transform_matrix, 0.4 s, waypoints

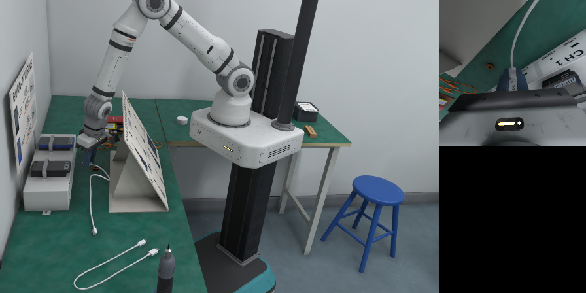R 512 -220 81, 5 -20 -98, 92 39 -3, 15. Base. Camera 1150 941 828, -67 -60 -44, -70 70 13
matrix: -0.384 0.922 0.047 0.512 0.901 0.386 -0.197 -0.220 -0.200 -0.034 -0.979 0.081; gripper: 0.015
base: 0.000 0.000 0.000

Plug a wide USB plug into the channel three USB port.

matrix: -0.693 0.701 0.170 0.479 0.675 0.713 -0.189 -0.289 -0.253 -0.016 -0.967 0.082; gripper: 0.000
